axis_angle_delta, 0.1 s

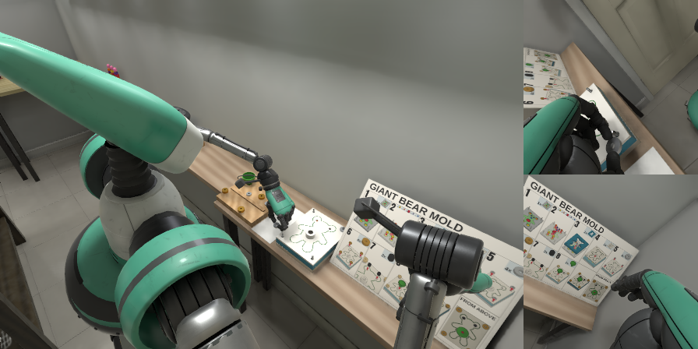R 339 -400 369, 0 0 -100, 100 0 0, 96, tips 15 -12 123, 21 106 124, 4 106 125, -13 107 122, -28 104 102. L 392 78 74, 0 1 -100, 0 100 1, 7, tips 17 -30 106, 18 -61 109, 6 -43 69, -10 -41 61, -22 -40 55. Base. Camera -12 -479 810, 42 68 -60, 83 -55 -3

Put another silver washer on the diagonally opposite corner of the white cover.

right position: 0.0 0.0 0.0
left position: 0.3 -2.9 -0.7; rotation: -0.71 -0.68 0.16 0.3; gripper: 0.4; thumb: 0.0 -0.1 -0.1; index: 0.1 0.4 -0.2; middle: 0.0 0.0 0.0; ring: 0.0 0.0 0.0; little: 0.0 0.0 0.0
base: 0.0 0.0 0.0
